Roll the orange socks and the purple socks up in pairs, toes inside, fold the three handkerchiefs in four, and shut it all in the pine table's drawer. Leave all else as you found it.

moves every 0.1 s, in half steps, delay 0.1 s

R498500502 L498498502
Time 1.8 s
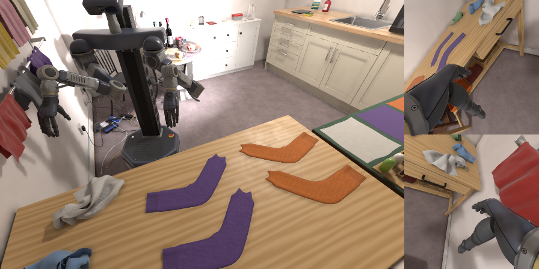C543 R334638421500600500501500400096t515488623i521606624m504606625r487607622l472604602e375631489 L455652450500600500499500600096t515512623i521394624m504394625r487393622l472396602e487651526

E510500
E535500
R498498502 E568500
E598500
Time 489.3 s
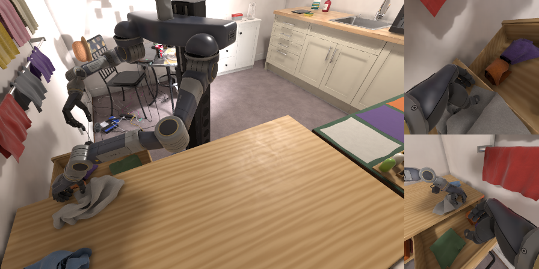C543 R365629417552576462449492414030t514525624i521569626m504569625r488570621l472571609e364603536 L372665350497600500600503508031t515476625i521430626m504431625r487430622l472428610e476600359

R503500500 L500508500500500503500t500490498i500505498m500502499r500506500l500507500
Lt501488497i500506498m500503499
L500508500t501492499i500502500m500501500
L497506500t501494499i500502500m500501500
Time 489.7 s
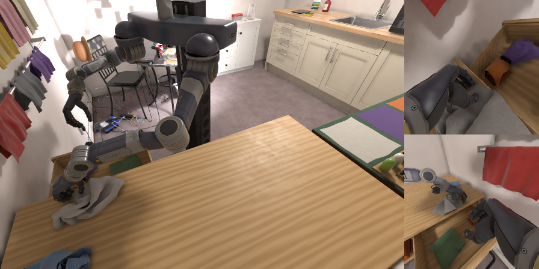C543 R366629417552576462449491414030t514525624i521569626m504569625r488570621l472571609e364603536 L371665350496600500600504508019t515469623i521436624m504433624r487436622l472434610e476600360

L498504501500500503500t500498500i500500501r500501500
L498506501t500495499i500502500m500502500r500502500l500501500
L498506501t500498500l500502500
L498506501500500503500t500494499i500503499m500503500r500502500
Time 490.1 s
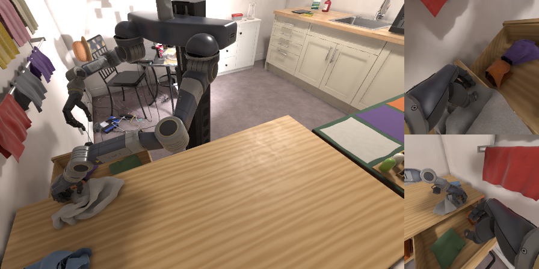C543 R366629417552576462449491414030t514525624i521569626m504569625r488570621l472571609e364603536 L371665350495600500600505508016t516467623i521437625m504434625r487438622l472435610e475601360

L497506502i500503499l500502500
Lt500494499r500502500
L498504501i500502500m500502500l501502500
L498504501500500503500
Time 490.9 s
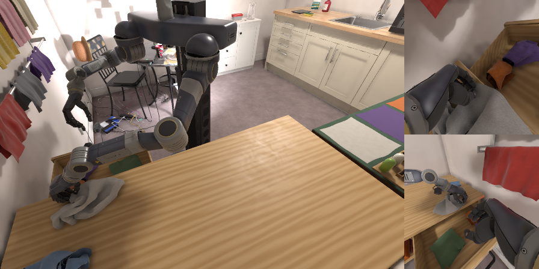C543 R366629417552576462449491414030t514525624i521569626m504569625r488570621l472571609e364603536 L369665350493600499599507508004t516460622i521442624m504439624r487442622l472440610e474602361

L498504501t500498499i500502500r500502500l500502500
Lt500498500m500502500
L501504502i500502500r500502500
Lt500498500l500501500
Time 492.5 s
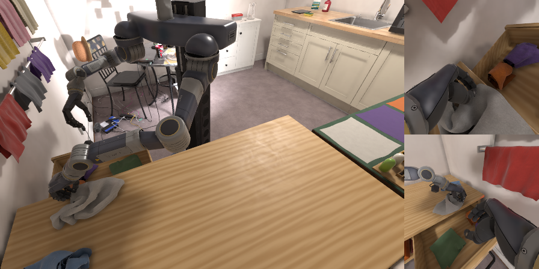C543 R366629417552576462449492414030t514525624i521569626m504569625r488570621l472571609e364603536 L370661350492600499599509508000t515458622i520445624m504442624r487446622l472445610e477599359

L512476499
L512476499i500504499m500502499r500501500
L509482499l500501500
Lt501495498
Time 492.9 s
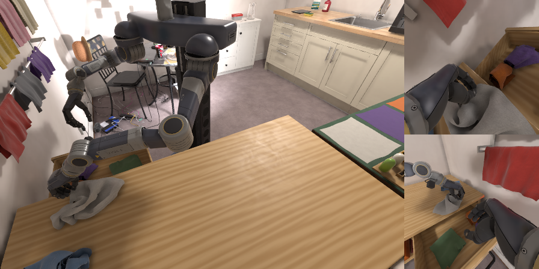C543 R366629417552576462449492414030t514525624i521569626m504569625r488570621l472571609e364603536 L372656349492600499599509508000t515458622i521445624m504443624r487447622l472445610e480597357

Lm500502500
hold
Lt499505502i500499501m500499501r500503500l501503500
Lt499503503i500501501m500503501r500504500l501505500
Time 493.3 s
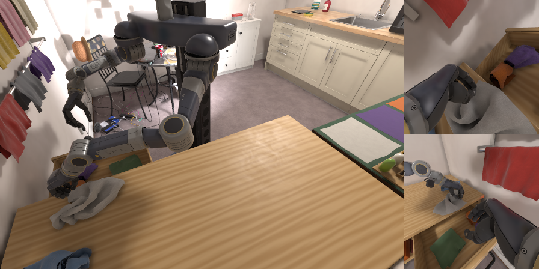C543 R366629417552576462449492414030t514525624i521569626m504569625r488570621l472571609e364603536 L373656349492600499599508508000t516456622i521446624m504445624r487447622l472446610e480597357

Li500502501r500501500l500501500
L501500502500502500500t500504501i500498500m500498500r500494500l500495500
L497502502502502499500r500491500l500493500
L494502502500502497500t500506500i500494500m500494500r500492499l500491500
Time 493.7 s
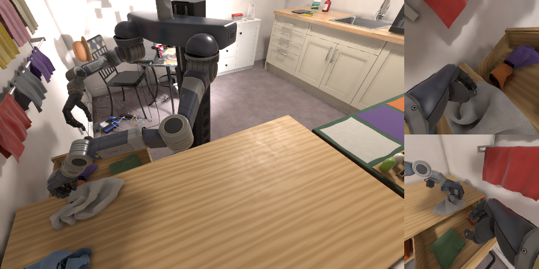C543 R366629417552576462449492414030t514525624i521569626m504569625r488570621l472571609e364603536 L372656349492600499599508507001t515461625i521445625m504445625r487447622l472446610e480597357

L491502501499504496500r500495500
L490502500499504496500t500506500i500494500m500495500r500494500l500494500
L490504500500504497500l500495500
L491506501500504497500t500506500i500495500m500495500r500494500l500494500
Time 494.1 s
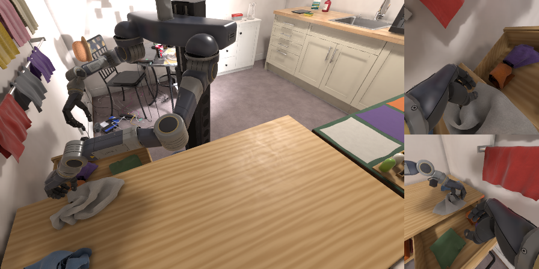C543 R366629417552576462449492414030t514525624i521569626m504569625r488570621l472571609e364603536 L370657349495600500600505504013t515467625i521439625m504439625r487438622l472437610e476597358

L493506500501504494500
L494506502t500505500i500495500m500494500r500495500l500495500
L497506500499502496500
L500508500
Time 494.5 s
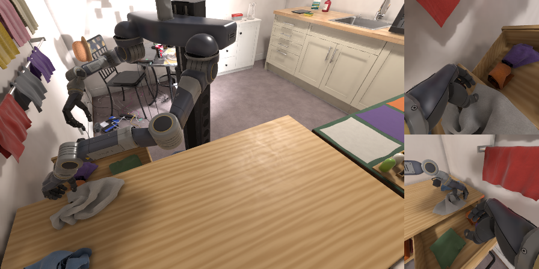C543 R365629417552576462449492414030t514525624i521569626m504569625r488570621l472571609e364603536 L368659349498600500600502502024t514473625i521434625m504433625r487433622l472431610e471597360

L500510500499502498500
L501516502
L503518500
L504518499
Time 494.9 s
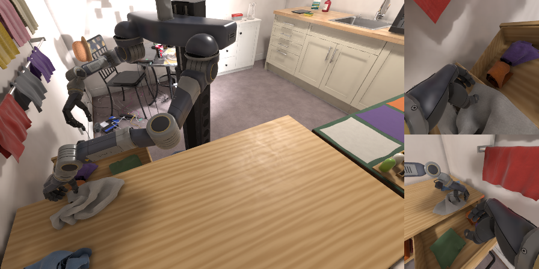C543 R366629417552576462449492414030t514525624i521569626m504569625r488570621l472571609e364603536 L368662349500600500600500501027t514474624i521432625m504431625r487431622l472430610e469598362

L503518500
L501514502t501499500i500501500m500502500r500501500l500501500
L501506502501500502500
L500506500t501497499i500499500m500499500r500505500l500505500
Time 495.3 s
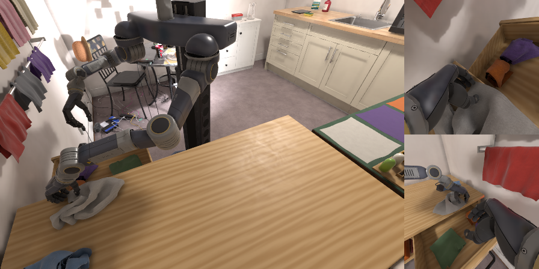C543 R366629417552576462449491414030t514525624i521569626m504569625r488570621l472571609e364603536 L368665349500600500600500501027t514475624i521433625m504432625r487432622l472430610e469600363

L498506501t501493499i500502500m500499500
L498506501500500503500t501488497i500504499m500501499
L498506501t501487497i500505499
L498506501
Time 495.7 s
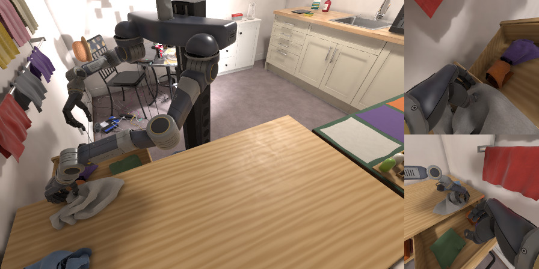C543 R366629417552576462449492414030t514525624i521569626m504569625r488570621l472571609e364603536 L367665349498600500600502501018t515467623i521435625m504433624r487436622l472435610e468600363

Lm500501500
L501504502i500501500m500501500r500501500
L501504502500500500500m500502500l500501500
Lt500499500r500502500
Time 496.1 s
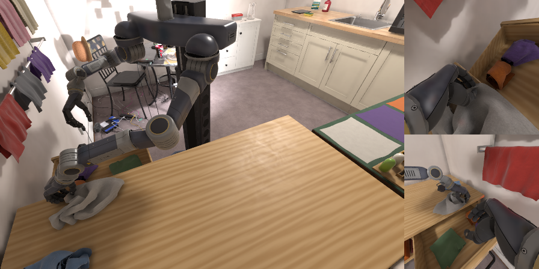C543 R366629417552576462449491414030t514525624i521569626m504569625r488570621l472571609e364603536 L366665349498600500600502501009t516461621i520439624m504434624r487437622l472435610e468601363

L501504502498500501500l500502500
Lt500499500i500500501
L500502500500500500500t500499500m500501500
Lt500499500r500501500
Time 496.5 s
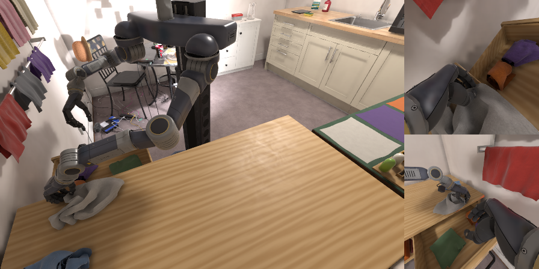C543 R366629417552576462449491414030t514525624i521569626m504569625r488570621l472571609e364603536 L365665349497600500600503501006t516460621i520441623m504436624r487438622l472437610e468601363

L500504500501500502500t500498500i500499500l500501500
L498504501m500501500r500502500e497496502
Li500499501l500501500
hold
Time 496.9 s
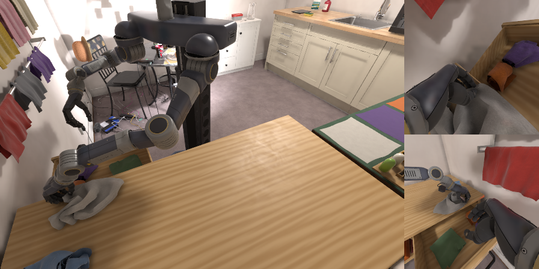C543 R366629417552576462449491414030t514525624i521569626m504569625r488570621l472571609e364603536 L364665349496600500600504501004t516458621i520442623m504437624r487440622l472438610e467601364

Lt500499500m500501501l500501500
L501504502t500498500r500501500
Li500499500m500502500l500502500
Lr500502500
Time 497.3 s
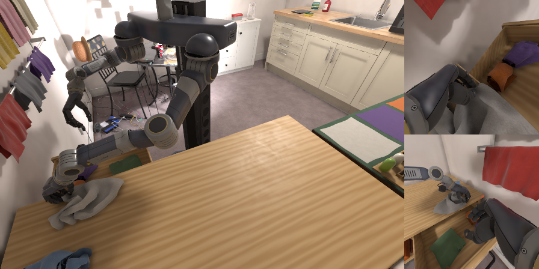C543 R366629417552576462449491414030t514525624i521569626m504569625r488570621l472571609e364603536 L364665349496600500600504501002t516458622i520443623m504438624r487441622l472439610e467600364

Lt500497499i501500500
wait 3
L503502500
L506498501m500501500
L506494501
L506488498l501501500
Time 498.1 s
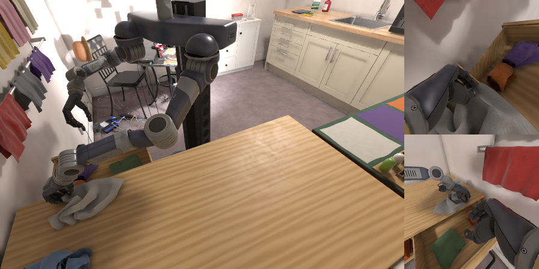C543 R366629417552576462449492414030t514525624i521569626m504569625r488570621l472571609e364603536 L364665349496600500600504501001t516457621i521443623m504439624r487443622l472440610e467600364

L507480500498500501500i499502500
L512472499499494506500
L518466497499488508500
L524460495499488508500r500501500
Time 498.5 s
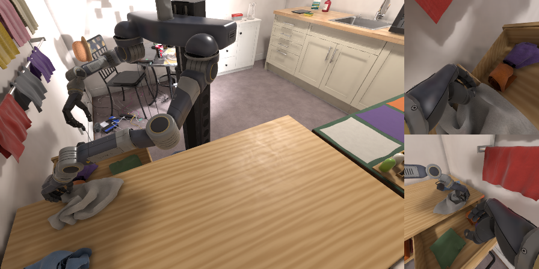C543 R365629417552576462449492414030t514525624i521569626m504569625r488570621l472571609e364603536 L365662349494600500600506503000t516457621i521442624m504440624r487443622l473441610e470599362

L528454495500488507500m500501500
L529454496500486507500
L526462499500488507500e537478483
L516478498499494506500l500501500e520484491
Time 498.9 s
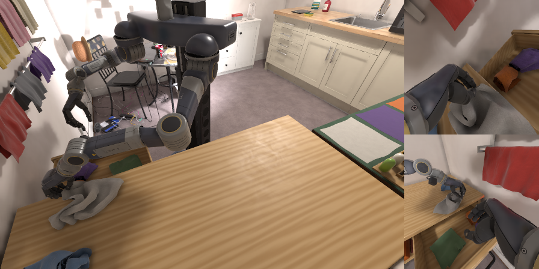C543 R366629417552576462449492414030t514525624i521569626m504569625r488570621l472571609e364603536 L370652347489599498598512513000t515457621i520443624m504441624r487443622l473441610e479595357

L507492500
L503498500
hold
hold
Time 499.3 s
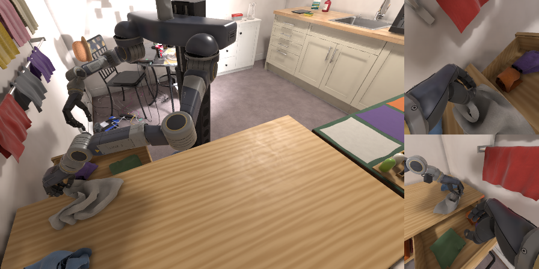C543 R366629417552576462449492414030t514525624i521569626m504569625r488570621l472571609e364603536 L372650347486599498598514516000t515457621i520443624m504441624r487444622l473442610e482593355

hold
L504496499500498500500
L512480499499494506500
L520462498498492511500
L527452496496492512500
